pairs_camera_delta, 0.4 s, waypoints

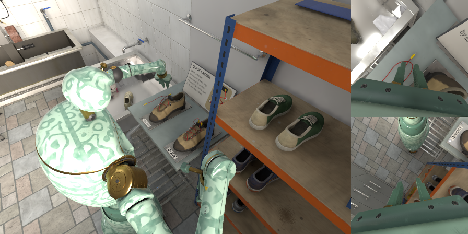R 88 275 673, -15 65 75, 14 -74 66, 34. L -73 -231 1393, 15 49 86, 92 26 -30, 21. Base. Camera 974, -2 -67 -74

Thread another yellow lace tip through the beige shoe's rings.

R: position x=-1 y=-1 z=+0 rotation rx=+0.2 ry=-0.3 rz=+0.0 | L: position x=-28 y=+6 z=-27 rotation rx=-7.8 ry=-23.1 rz=-23.7 | base forward=+0 left=+0 turn_left=+0.0
